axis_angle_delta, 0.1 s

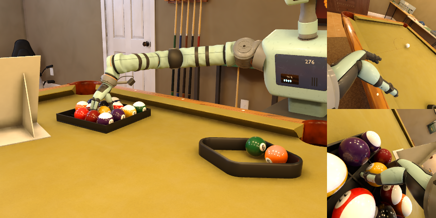R 641 -554 26, -2 -12 -99, 100 9 -3, 28, tips 56 21 97, 18 69 106, 3 53 106. L 244 471 273, 80 -38 -47, -22 -91 35, 81, tips 13 10 103, 18 -89 104, 3 -89 105. Base. Camera 1389 412 379, -73 -63 -27, -66 75 0

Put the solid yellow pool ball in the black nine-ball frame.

right position: 0.0 0.0 1.3; rotation: 0.67 0.69 0.26 0.1; gripper: 1.3; thumb: -0.5 0.8 0.1; index: 0.0 -0.5 0.0; middle: 0.1 -0.4 -0.2
left position: 0.0 0.0 0.0
base: 0.0 0.0 0.0
